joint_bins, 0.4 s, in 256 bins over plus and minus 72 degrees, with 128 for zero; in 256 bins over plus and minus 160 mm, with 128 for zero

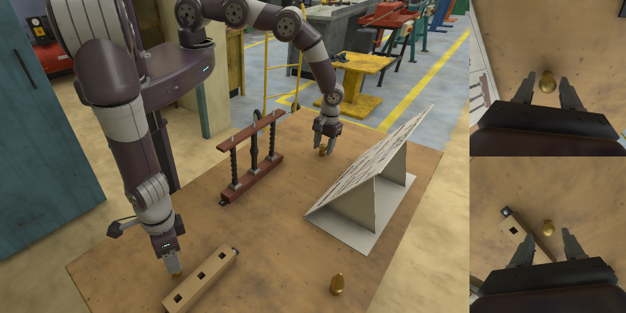R joints 45 49 42 90 -30 -1 -63, 285 -408 79, 1 0 -100, -74 67 -1, 55. L joints 5 89 2 58 0 31 58, 546 229 34, -1 0 -100, -89 45 0, 48. Torso joints 882. Base. Camera 588 -657 629, -35 72 -60, 92 40 -5

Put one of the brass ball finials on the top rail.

128 128 128 128 128 128 128 149 128 129 128 127 128 128 128 131 128 128 128 128
